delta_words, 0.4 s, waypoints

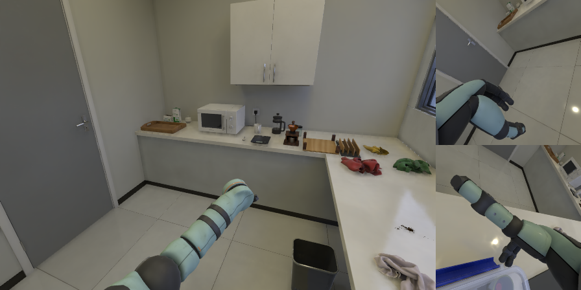R 511 611 77, 8 97 -22, -33 23 91, 19, tips 103 3 28, 17 34 98, 5 36 96. L -5 525 581, 0 100 2, 65 2 -76, 34, tips 13 -16 105, 18 -63 106, 3 -62 105. Base. Camera 1482, -1 37 93, 100 2 0

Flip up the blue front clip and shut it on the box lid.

R left 19 down 1 away 11 tipnear 1 ccw 10 open 1t500500500i500500500m500500500 L right 0 open 1t500500500i501500500m500500500 B500500500
